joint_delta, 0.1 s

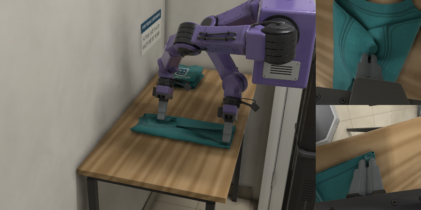R joints 63 22 56 124 -147 -53 148, 194 69 26, 4 55 -83, 6 83 55, 5. L joints 85 -18 47 58 -52 -91 97, 460 -26 37, 3 42 -91, -7 -90 -42, 4. Torso joints 845. Base. Camera 144 1451 842, 20 -87 -45, -97 -22 1

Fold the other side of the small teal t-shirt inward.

R484515507499481511486501 L484493502480494485503496 B500500500
